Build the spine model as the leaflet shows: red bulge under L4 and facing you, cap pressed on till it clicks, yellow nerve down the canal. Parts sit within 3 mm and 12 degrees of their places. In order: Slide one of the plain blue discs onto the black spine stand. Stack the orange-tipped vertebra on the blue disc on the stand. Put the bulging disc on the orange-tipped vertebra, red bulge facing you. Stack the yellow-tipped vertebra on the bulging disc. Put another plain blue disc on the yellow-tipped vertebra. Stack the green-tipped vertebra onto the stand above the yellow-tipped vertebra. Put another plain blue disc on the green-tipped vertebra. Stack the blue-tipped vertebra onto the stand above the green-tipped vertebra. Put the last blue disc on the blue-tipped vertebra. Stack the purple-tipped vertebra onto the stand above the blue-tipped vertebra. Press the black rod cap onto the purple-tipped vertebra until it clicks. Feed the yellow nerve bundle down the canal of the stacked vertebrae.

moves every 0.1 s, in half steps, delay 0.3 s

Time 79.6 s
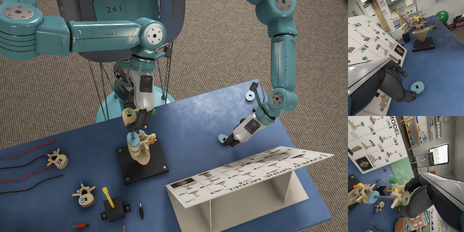C561 R477708368452586485529499404042t515519624i524576625m507576625e426642381 L554772385473594521562500579032t515485625i515421625m506457575e581697456

hold
hold
hold
hold
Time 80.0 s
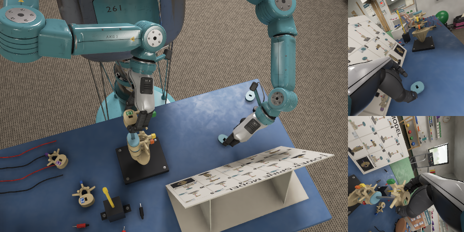C561 R478710368453587484530498404041t515519624i524575625m506575625e426644380 L554772385473594521562500579032t515485625i515421625m506457575e581697456

R497518499
R497534499
R499548498500502500500
R500556500500504500500e514528498
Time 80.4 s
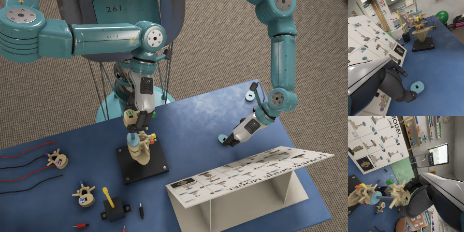C561 R478710368453587484530498404041t515519624i524575625m505574625e426644380 L554772385473594521562500579032t515485625i515421625m506457575e581697456

R501564502500504500500t503519496m501492498
R503564501500504500500
R503558501
R503546501t502518496i499490498
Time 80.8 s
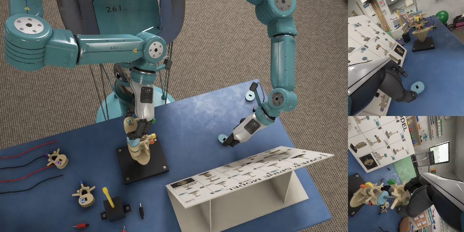C561 R477721368452587485527499404041t515520624i524576625m505575625e428650380 L554772385473594521562500579032t515485625i515421625m506457575e581697456

R503532501500500500500t502517496
R503522501
Ri498490499
Rt503518496
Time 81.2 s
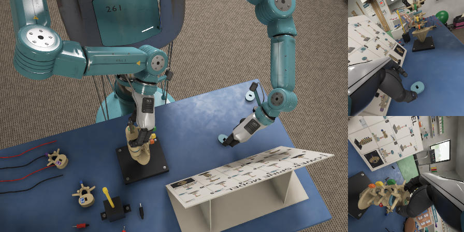C561 R477732368452587486526499403041t515520624i524576625m506575626e431657379 L554772385473594521562500579032t515485625i515421625m506457575e581697456

Rt504519496i498489498m500491497
hold
Rt503515497i499492499m500493498 L500502500t500497500i500503500
Rt501505499i500497500m500498499 L496514502t500496500m500500499
Rt500499500i500501500m500501500 L491526504500498500500t501491499i501507499m500500498
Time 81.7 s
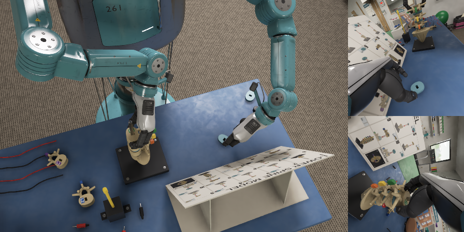C561 R477734368452587486526499403041t515520624i524576625m506575626e431659380 L554772385473594521562500579032t515485625i515421625m506457575e581697456

Rt500499500i500501500m500501500 L488536507t500498500i500502500m500499500
Rt500498500i500502500m500502500 L486540508t500502500i500499500m500500501
R500500500t500498500i500502500m500502500 L488534507
Rt500494500i500505500m501505500 L493526505
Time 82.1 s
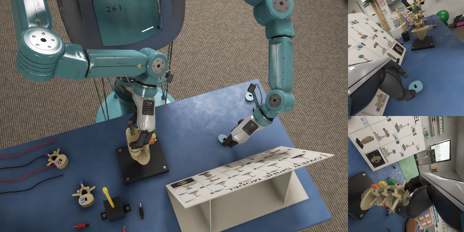C561 R477734368452587486526499403044t514518624i524577625m505576626e431659380 L552776386473594521561500579023t515479624i516426625m506457573e580698456

L497514503
Rt501497500i499502500
Rm500500499
Lt500497500i500502500
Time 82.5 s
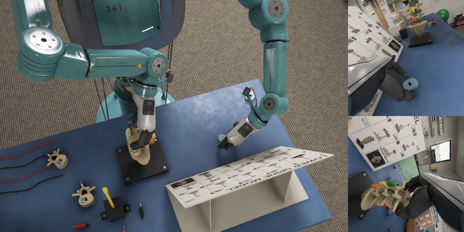C561 R477735368452587486526499403052t514514624i524581625m506580626e431659380 L550782387473594521561500579027t515483625i515424625m506457575e577702455

Ri500499500 Lt500491500i500508500
Lt500495500i500506500
Lt500494499m500500499
Lt500490498i501508498m500500497
Lt500488498i501510498
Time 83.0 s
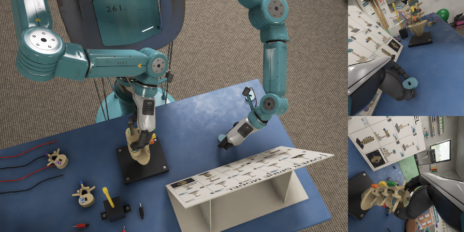C561 R477734368452587486526499403054t515512624i524581625m506581625e431659380 L550782387473594521561500579021t516478625i515428625m506457575e577702455

R500498500t500497500i500503500m500503500 Lt500494499i500506499m500500497
R508486503t500495500i500505500m500505500 Lt500496499i500504499m500500497
R515470505i500504500 Lm500500497
R521448504e511466506 Lm500500497
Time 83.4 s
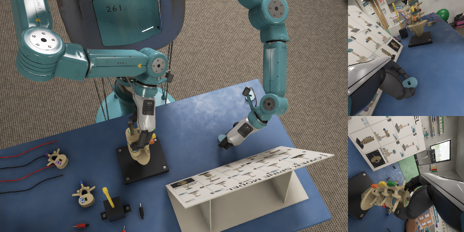C561 R477734368452587486526499403054t515512624i524581625m506581625e431659380 L550782387473594521561500579016t516475624i516430625m506457572e577702455

R519428499e505452507 Lm500500497
R489424483502500499500
R448432465
R422440459501502497500 Lm500499499
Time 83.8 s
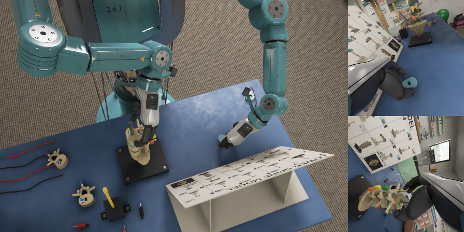C561 R481726368452587486526499403063t515508624i524585625m506586625e433656380 L550782387473594521561500579017t516475624i515430625m507457568e577703455

R416444461
R418446465e406462503
R416446466501500502500e411464511
R414446467
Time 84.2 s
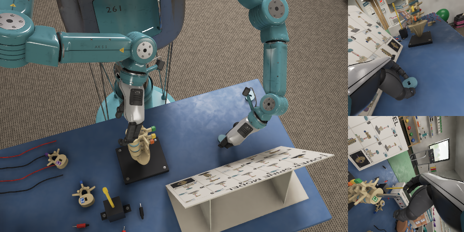C561 R469712361454588487525499403063t515508624i524586625m506586625e420646379 L550782387473594521561500579017t516475624i515430625m507456566e577703456

R414448467501500502500
R419450467 Lm500500499
R427456472499502503500
R446466479
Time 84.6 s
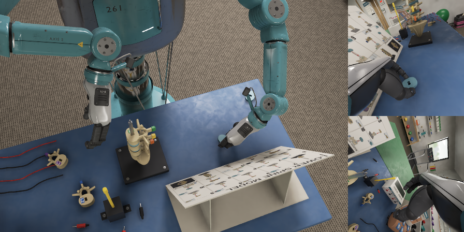C561 R453701355453587487526500403063t515508624i524586625m506586625e399639381 L550782387473594521561500579017t516475624i515430625m507456566e577703456

R465478484e468490516
R484490492501500502500
R495496498
hold
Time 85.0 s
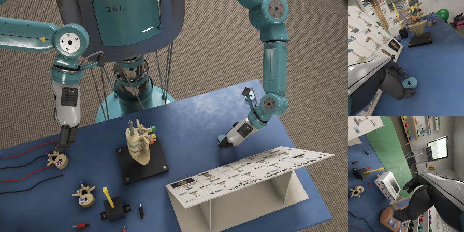C561 R437691349452587487525500403063t515508624i524586625m506586625e382637386 L550782387473594521561500579017t516475624i515430625m507456565e577703456

hold
L500484500
L497464499
L486440493500504500500e528464504
L472422486500508500500e524456494
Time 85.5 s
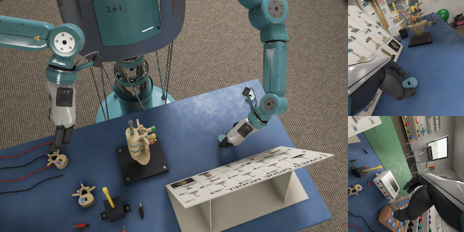C561 R436690348452587487525500403063t515508624i524586625m506586625e381636387 L550782387473594521561500579017t516475624i515430625m507456565e577703455

L458412478500514500500t500494499i501506499e515458483
L449410476500518500500t500493499i501507499m500500499e504460472
R500502500 L443412474501518502500t500492498i501509498e496464465
L441412473501520502500t500490498i501510498m500499499
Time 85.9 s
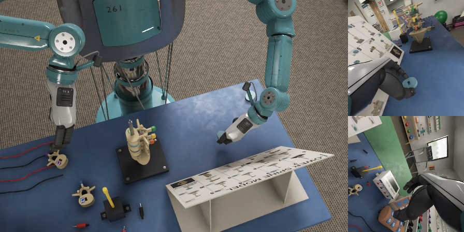C561 R436690348452587488525500403063t515508624i524586625m506586625e381636387 L547771386474594521563500577017t516475624i515430625m507456565e582696456

L441414473500520500500t501492498i501508498m500499499
L440412471500520500500t501496499i501504499
L440414471501520502500
L440414471501520502500m500501501e467460447
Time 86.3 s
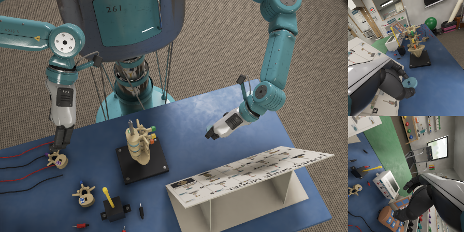C561 R436691348452587488525500403063t515508624i524586625m506586625e381636387 L536752380477594525573500568017t515475624i515431625m507455564e581688449

L438414472500520500500i500504500
L436416471500520500500
L434418471500518500500
L430422473500518500500
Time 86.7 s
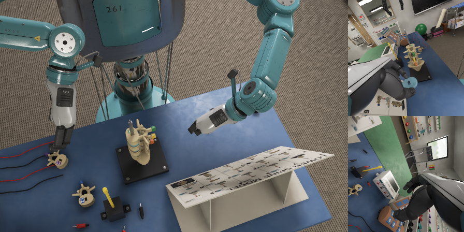C561 R436691348452587487525500403063t515508624i524586625m506586625e381636387 L523733374480594528583500556018t515475624i516430625m507455563e576680439

L424430474500518500500i500506499m500500501
L417436472500516500500e418460450
L409448475500514500500e412464455
L404464478500512500500t500494500i501506499e406472463
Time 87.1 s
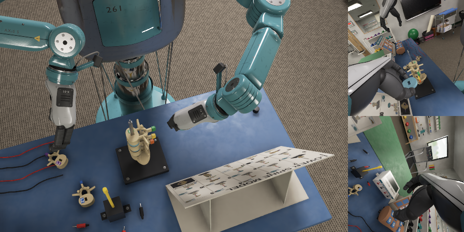C561 R436691348452587487525500403063t515508624i524586625m506586625e381636387 L509715368485594531590500544017t515475624i515430625m507456564e564672428

L402486483500508500500t500495500i501505499e407486470
L410500488498504501500t500494499i501506499e422494479
L432508494498502501500i501505499
L455510497
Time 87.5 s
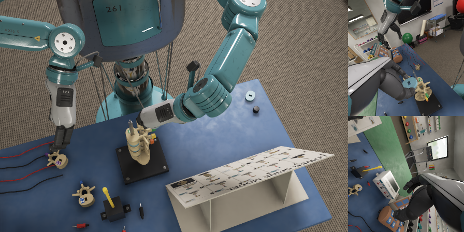C561 R436691348452587487525500403063t515508624i524586625m506586625e381636387 L492705364488594532594500535017t515475624i515430625m507456565e545665418

L477508497
hold
hold
hold
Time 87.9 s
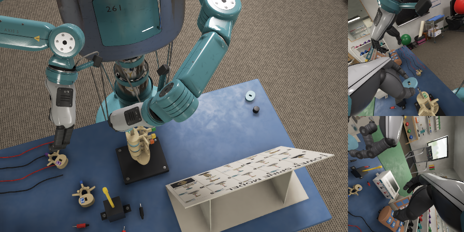C561 R436691348452587487525500403063t515508624i524586625m506586625e381636387 L474705362489594533595500531017t515475624i515430625m507456565e532664415

hold
hold
hold
L507502510500498500500
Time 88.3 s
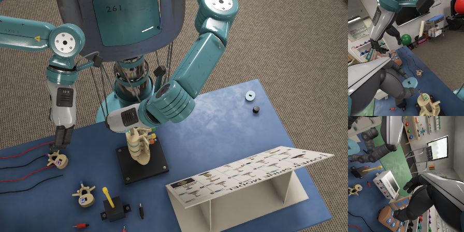C561 R436691348452587487525500403063t515508624i524586625m506586625e381636387 L474705361489594532595500531017t515475624i515430625m507456565e531664415

L513504521500494500500
L517506525498494501500
L516510523498494501500t501494499i501507499
L509514516t501492498i501508498m500500499
L502516506t501494499i500507499m500499498
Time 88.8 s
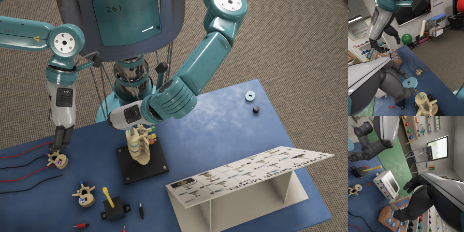C561 R436691348452587488525500403063t515508624i524586625m506586625e381636387 L475706364488594532594500534017t515475624i515430625m507456565e536665416

L500516500t501495499i500505499m500500499
L500516500
L500516500m500500501
L500514500m500500501
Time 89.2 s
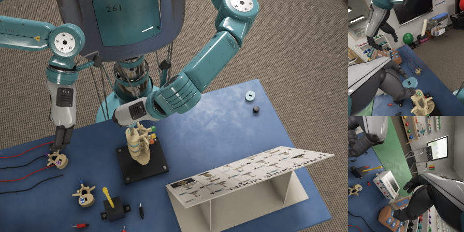C561 R436691348452587487525500403063t515508624i524586625m506586625e381636387 L477708367487594531593501536017t515475624i515431625m507455564e544668418

L500508500
hold
hold
hold
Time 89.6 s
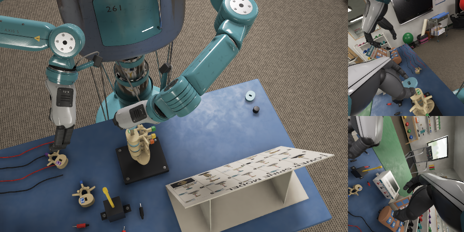C561 R436691348452587488525500403063t515508624i524586625m506586625e381636387 L477712367487594531593501536017t516475624i515430625m507455565e544670418

hold
L500514500
L500528500
L500546500
L500556500500502500500e494524500
L500556500e494522500
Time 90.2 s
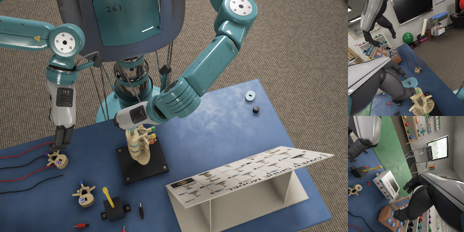C561 R436691348452587487525500403063t515508624i524586625m506586625e381636387 L477714367487594531593501536017t516475624i515430625m507455565e544670418

L500546500
L500532500
L500520500
L500512500
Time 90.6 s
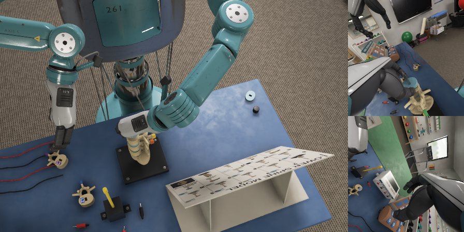C561 R436691348452587488525500403063t515508624i524586625m506586625e381636387 L477725367488594531594501535017t516475624i515430625m507455565e543675418

hold
hold
hold
R500508500500494500500t500501500i500499500m500499500 Lt500498500i501503500
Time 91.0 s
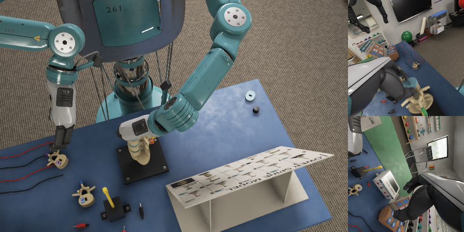C561 R436691348452587487525500403063t515508624i524586625m506586625e381636387 L477729367488594531594501535017t516475624i515430625m507455565e542678419

R501520497499488498500 Lt500499500i500501500
R500534494501480497500 Lt500501500i500499500
R500546494501472497500 Lt500502500i500498500
R500554494501466497500 Lt500502500i500498500
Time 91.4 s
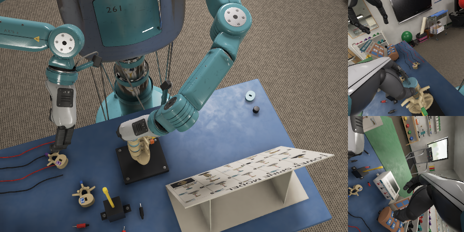C561 R436692348452587486528500404062t515508624i524585625m506586625e380637387 L477729367488594531594501535018t516476624i515430626m507455565e542678419

R501558493503464497500 Lt500503500i500497500
R501560491502464495500e460532513 Lt500504500m500501503
R499560492502464495500e465530515 L500498500t500502500i500499500m500501506
R499560492501462497500 L502484495t500506500i500495500m500500506
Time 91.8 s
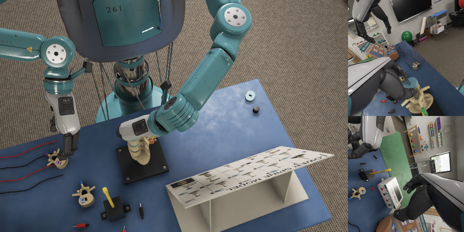C561 R436702346458588477548500412061t515509624i524585625m506585625e374643388 L477729367488594531594501535021t515477624i515427626m507455565e542678419

R501560491503462497500 L505466487m500500505
R500558489503464497500 L511442476496502500500t500505500m500500504
R498558490503464497500 L521430467490504498500
R499560492503464497500 L533434460480508493500e491448493
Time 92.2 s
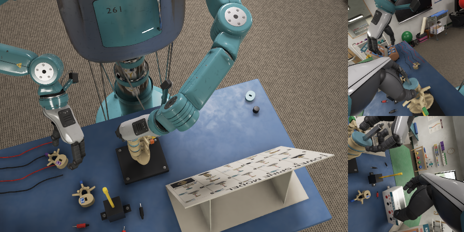C561 R437715344467589468570500429061t515509624i524585625m506585625e367650390 L477727366488594531594501535027t515482624i515423626m507456571e542678418

R499560492503464497500 L544452460472512490500
R499560492503464497500e494522502 L561474481469516489500
R500560489504462498500e499526498 L577496509473520492500
R502558488504462498500e503526497 L585514538481524495500
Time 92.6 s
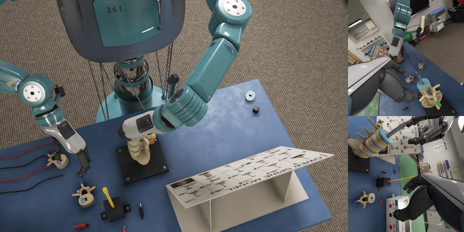C561 R437728342478590463587500450061t515509624i524585625m506585625e362656392 L483713358492597521595502531032t515486624i515421626m507457574e540670417

R501556491504464498500e513520490 L582522555486524497500
R500546494504472498500e515508489 L564524553493520499500
R500536496502478499500 L545522544498514501500
R500528496502482499500 L536516535500512500500
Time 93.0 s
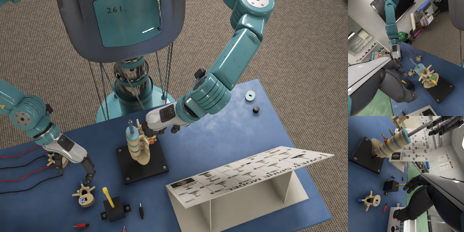C561 R437741339490592461597500476061t515509624i524585625m506585625e362661392 L500713361499600503599501515032t515486624i515421626m507456574e554668421

R500526494502482499500e529482481 L536518535499512498500
R500528489500482500500e517512489 L537518536500512500500
R501532491500482500500e498546501 L536518539500512500500
R498532496503480501500e489562509 L537518541500512500500
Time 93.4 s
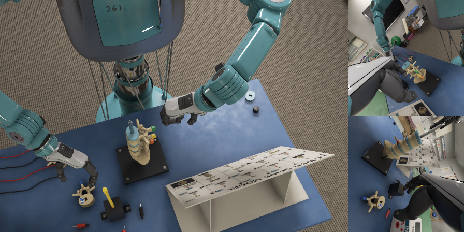C561 R438749339497592462600500492061t515509624i524585625m506585625e367661389 L510717370499600500600501504032t515486624i515421626m507456574e566671429

R498532494503478501500 L540522544500512500500
R501544491503472501500 L555528557500516500500
R502554488502466499500 L566534570500520500500
R501556491502466499500 L570538574500522500500e546510563
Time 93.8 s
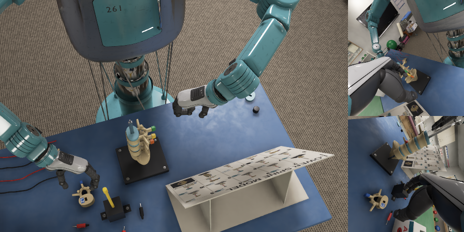C561 R438755337502593463600500506061t515509624i524585625m506585625e368668388 L518722379499600499600501495032t515486624i515421626m507456574e574673436

R501550491502468499500 L570538574500522500500
R501538493501476502500 L570538574498522501500
R500526496501484502500 L570542574496520500500
L572546572492518501500
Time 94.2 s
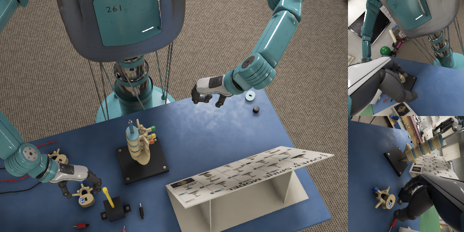C561 R438766335510594467596500529061t515509624i524585625m506585625e372683389 L532729393499600498598501481032t515486624i515421626m507456574e584677448

L571550570491518504500
R500500500 L570556568487516505500e524502577
L569560566483514507500e520498578
L568566563480512509500
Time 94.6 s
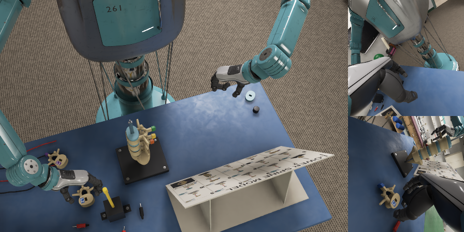C561 R438771334513594469592500539061t515509624i524585625m506585625e378689388 L547738409497600493594500467032t515486624i515421626m507456574e592679464

L568570558476510510500
L566574555471508512500
L561576548467506514500
L554574540467502514500
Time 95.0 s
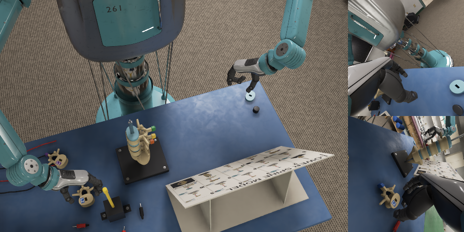C561 R438771334513594469592500539061t515509624i524585625m506585625e378689388 L562752422490598481590501457032t515486624i515421626m507456574e596680481

L546566533471500512500
L533550523478500509500
L521532513485502506500
L509514505
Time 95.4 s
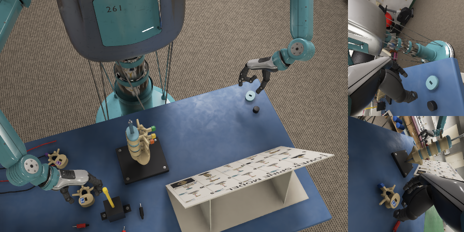C561 R438771334513594468592500539061t515509624i524585625m506585625e378688388 L574767431479589459589501455032t515486624i515421626m507456574e596682492

L503504501
hold
hold
hold
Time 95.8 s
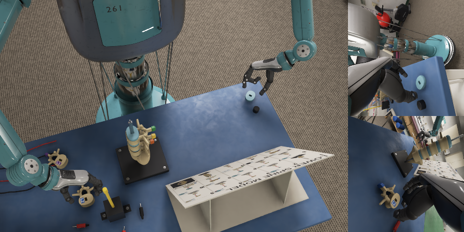C561 R438771334513594469592500539061t515509624i524585625m506585625e378688388 L578773434475584452589500454032t515486624i515421626m507456574e595685493

R500510500t500503500i500497500m500497500
R502522499t500504500i500498500m500499500
R503532501t501511500i500495500m500496500
R500538500t500502500i500499500m500499500
R500532500t500499500m500499500
R500524500
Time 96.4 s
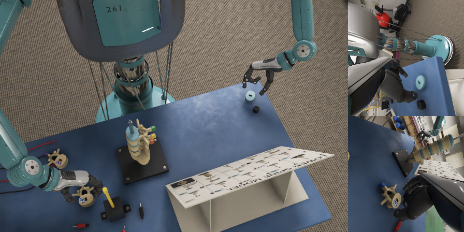C561 R438773334513594469592500539057t515511624i524583625m506583625e379690388 L578773434475584452589500454032t515486624i515421626m507456574e595685493

R500512500t500498500
hold
hold
Rt500503500i500497500m500498500
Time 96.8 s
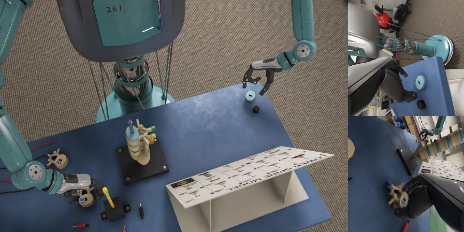C561 R438779334513594469592500539053t515514624i524581625m506582625e383695388 L578773434475584452589500454032t515486624i515421626m507456574e595685493

Rt500509500i500492500m500492500
Rt500512500i500488500m500489500
Rt500502500i500496500m500495500
Rt500504499m500500499
R500500500t501514498i499496499m500497499
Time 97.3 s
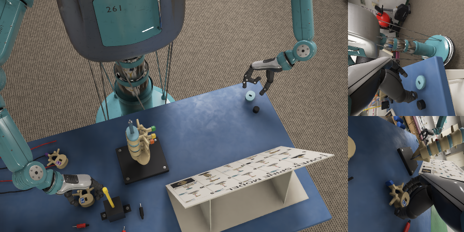C561 R438780334513594469592500539048t515516624i524578625m506579625e383695388 L578773434475584452589500454032t515486624i515421626m507456574e595685493

Rt502521495i499492498m500493498
Ri499491498
Rt502520496i499487498m500489498
Rt501519496
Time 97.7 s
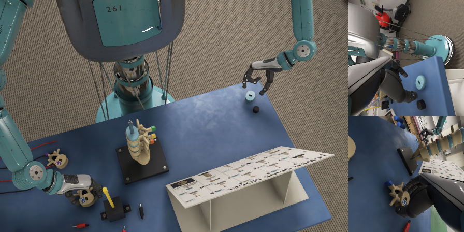C561 R438780334513594469592500539041t515520624i524575625m506575625e383695388 L578773434475584452589500454032t515486624i515421626m507456574e595685493

hold
Rt502520495i498489498m500491497
hold
R500498500
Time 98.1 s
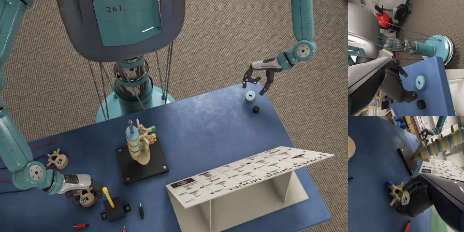C561 R438780334513594469592500539038t515521624i524574625m506574625e383695388 L578773434475584452589500454032t515486624i515421626m507456574e595685493

R500484500
R500464500
R502436504499508498500e457450496
R503414512499518498500e442430501
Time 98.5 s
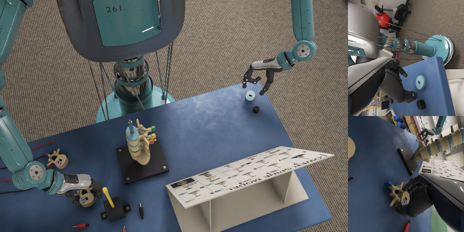C561 R439780334513594469592500539038t515521624i524574625m506574625e383695388 L578773434475584452589500454032t515486624i515421626m507456574e595685493

R503400518498526501500e438418507
R504396520497530499500e446412510
R506398524497534499500
R506402524497534499500
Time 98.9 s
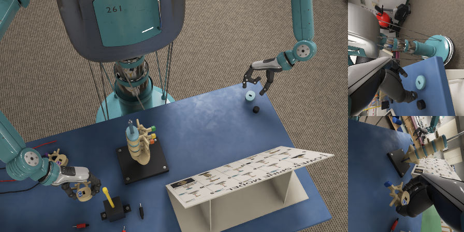C561 R439768335511594467595500533038t515521624i524574625m506574625e374685388 L578773434475584452589500454032t515486624i515421626m507456574e595685493

R509408522499534498500
R511416521502532499500e477448518
R511418517502534499500e474486522
R512416512504538498500
